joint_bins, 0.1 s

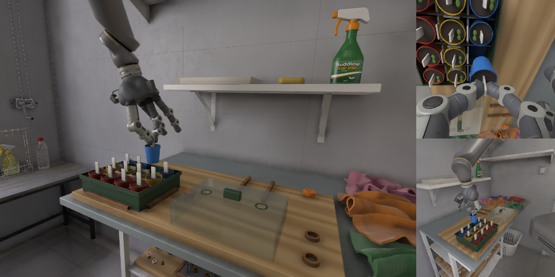R joints -27 25 30 112 -54 59 25, 433 357 175, 26 -12 -96, 75 65 12, 0, tips 0 -13 175, 30 95 176, 0 8 177, -30 95 176. Torso joints 752. Base. Camera 326 -269 294, 42 89 -19, 91 -42 3

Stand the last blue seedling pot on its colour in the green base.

128 128 128 129 128 127 130 1 128 128 128 128 128 128 128 128 128 128 128 128 128 128 128 128
